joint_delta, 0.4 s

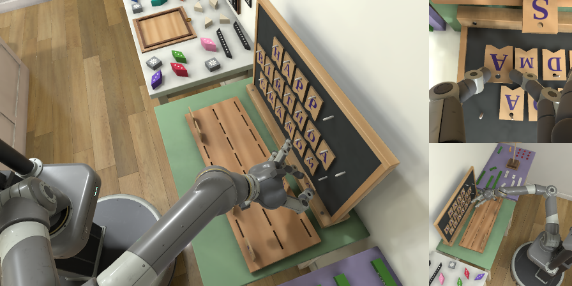R joints 58 71 94 104 -119 49 -59, 803 45 157, 79 27 -56, -32 95 0, 29, tips 0 -28 176, 30 117 164, 0 25 178, -30 115 165. Torso joints 549. Base. Camera 630 -249 851, -7 53 -85, 100 0 -8

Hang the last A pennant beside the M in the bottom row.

R483508486485483488511497t500501500i500504496m500498499r500505495 B500500500
